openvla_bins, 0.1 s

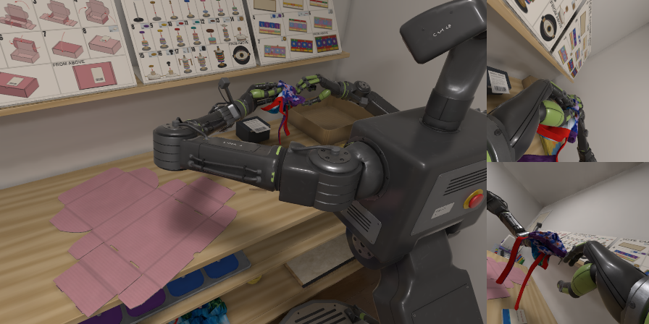R 210 -233 1087, -87 46 17, -47 -69 -55, 40, tips 15 19 124, 24 74 126, 6 74 125, -10 40 66, -22 39 60. L 114 -236 987, 98 -18 0, 11 57 -81, 0, tips 16 -41 124, 24 -51 125, 6 -49 123, -13 -55 121, -25 -58 109. Base. Camera 1466, 2 -82 -57

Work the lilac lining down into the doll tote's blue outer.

128 128 128 128 128 128 106 128 128 128 128 128 128 128 128 128 128 128 128 128 128 128 128 128 128 128 128 128 1 128 128 128 128 128 128 128 128 128 128 128 128 128 128 128 128 128 128
